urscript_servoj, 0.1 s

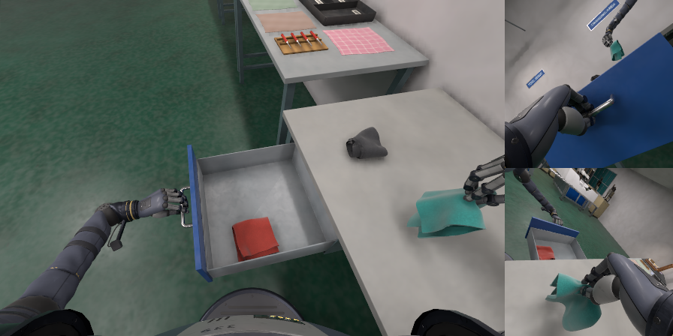R joints 84 114 -90 110 142 -63 -77, 333 -436 990, 14 23 -96, 52 81 27, 0, tips 16 35 125, 21 51 126, 4 50 125, -13 47 121, -28 49 109. L joints 7 33 -15 62 129 -80 -114, 436 223 705, 18 -75 -64, -17 62 -77, 0, tips 14 -41 123, 23 -50 123, 5 -49 123, -13 -53 121, -28 -58 109. Torso joints 669. Base. Head 0 54. Camera 126 2 1371, 58 0 -81, 0 -100 0
servoj([1.4580, 1.9914, -1.5676, 1.9255, 2.4757, -1.1068, -1.3431]) # right
rq_move(254) # right
set_thumb([0.016, 0.035, 0.125]) # right
set_index([0.021, 0.051, 0.126]) # right
set_middle([0.004, 0.050, 0.125]) # right
set_ring([-0.013, 0.047, 0.121]) # right
set_little([-0.028, 0.049, 0.109]) # right
servoj([0.1206, 0.5787, -0.2588, 1.0743, 2.2518, -1.3960, -1.9819]) # left
rq_move(255) # left
set_thumb([0.014, -0.041, 0.123]) # left
set_index([0.023, -0.050, 0.123]) # left
set_middle([0.005, -0.049, 0.123]) # left
set_ring([-0.013, -0.053, 0.121]) # left
set_little([-0.028, -0.058, 0.109]) # left
set_torso([0.669])
set_base([0.000, 0.000, 0.0000])
set_head([-0.0005, 0.9438])

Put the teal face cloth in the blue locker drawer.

servoj([1.4590, 2.0097, -1.5741, 1.9252, 2.4803, -1.1122, -1.3557]) # right
rq_move(255) # right
set_thumb([0.017, 0.056, 0.117]) # right
set_index([0.020, 0.040, 0.121]) # right
set_middle([0.004, 0.047, 0.123]) # right
set_ring([-0.012, 0.047, 0.122]) # right
servoj([0.1264, 0.5813, -0.2763, 1.0997, 2.2510, -1.3844, -1.9702]) # left
set_thumb([0.021, -0.078, 0.102]) # left
set_index([0.019, -0.034, 0.115]) # left
set_middle([0.005, -0.045, 0.120]) # left
set_ring([-0.012, -0.049, 0.119]) # left
set_little([-0.027, -0.057, 0.109]) # left
set_torso([0.670])
set_base([0.000, 0.000, 0.0032])
set_head([-0.0005, 0.9415])
